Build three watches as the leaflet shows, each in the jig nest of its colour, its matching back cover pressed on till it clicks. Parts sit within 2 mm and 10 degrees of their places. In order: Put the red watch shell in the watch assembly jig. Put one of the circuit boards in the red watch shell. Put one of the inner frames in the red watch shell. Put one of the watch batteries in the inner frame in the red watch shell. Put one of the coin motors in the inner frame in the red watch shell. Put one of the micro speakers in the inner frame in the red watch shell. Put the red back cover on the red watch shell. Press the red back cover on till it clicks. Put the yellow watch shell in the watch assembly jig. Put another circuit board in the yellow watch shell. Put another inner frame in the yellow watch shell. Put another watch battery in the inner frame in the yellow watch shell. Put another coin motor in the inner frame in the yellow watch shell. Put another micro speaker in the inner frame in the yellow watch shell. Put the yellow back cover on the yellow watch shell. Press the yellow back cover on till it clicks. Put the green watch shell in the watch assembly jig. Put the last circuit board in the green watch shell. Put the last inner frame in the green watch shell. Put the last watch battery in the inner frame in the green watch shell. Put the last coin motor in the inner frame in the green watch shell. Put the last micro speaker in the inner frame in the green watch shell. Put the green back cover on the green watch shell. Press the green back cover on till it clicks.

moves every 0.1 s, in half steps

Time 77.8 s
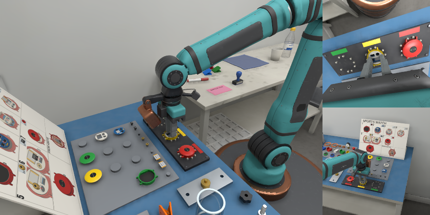C532 R506618397500600500542500409022

R500480496500532500500
R499476491500536500500
R497476486500540500500
R496478478500542500500
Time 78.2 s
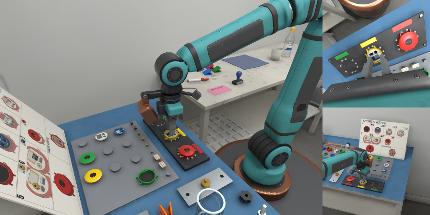C532 R506615395500600500525500403022

R495482470500544500500
R493484462500546500500
R492488455500548500500
R489492449500548500500
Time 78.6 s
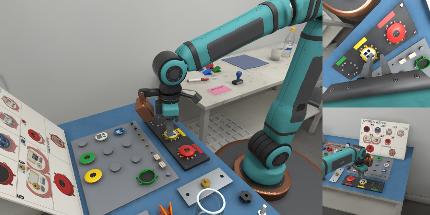C532 R504613390500600501500501400022

R488496446500550500500
R488498443500550500500
R489498443500552500500
R488498443498552500500
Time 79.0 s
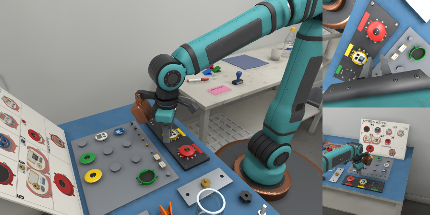C532 R502612381500600501473501404022

R489498445498550501500
R489498445498550501500
R489498444500548500500
R489500445500548500500
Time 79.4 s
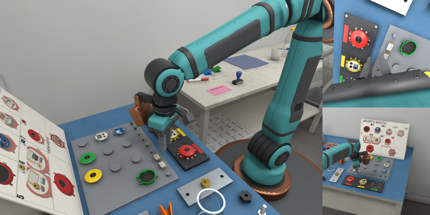C532 R500612373500600500448500414022

R491504450500546500500
R490506454500546500500
R492510461500544500500
R495512467500540500500
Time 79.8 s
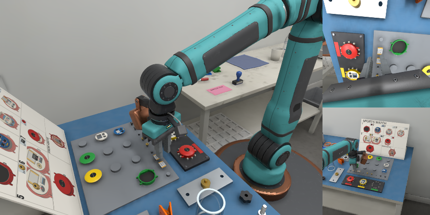C532 R498613365500600501429501430022

R497518477500538500500
R498518485499534502500
R499518492499532502500
R500514497500526500500
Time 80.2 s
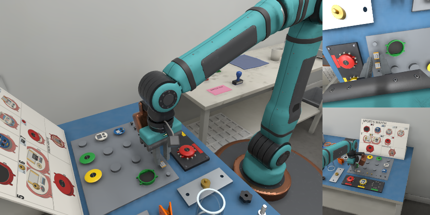C532 R498616362500600501416500445022

R502516501500518500500
R502516501
R502514501
R502510501
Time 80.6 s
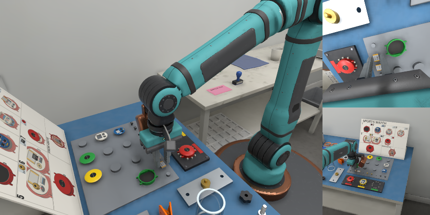C532 R498619362500600501412500452022

R502506501
hold
hold
hold
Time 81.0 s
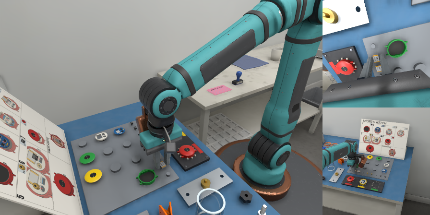C532 R498620362500600501412500452022

R502498501500500500491
hold
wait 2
R502488501500500500497
R503478504
